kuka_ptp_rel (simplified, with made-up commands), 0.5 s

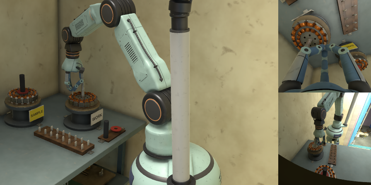R joints 43 31 86 5 58 -57, 401 -376 193, 0 0 -100, 98 19 0, 1, tips 0 -7 146, 6 5 145, -10 6 147. Torso joints 288. Base. Camera 6 1157 806, 5 -93 -37, -99 -8 7

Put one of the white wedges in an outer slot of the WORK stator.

PTP_REL {A1 -0.55, A2 0.63, A3 0.31, A4 -0.26, A5 -1.63, A6 0.51}
GRIP(0.0)
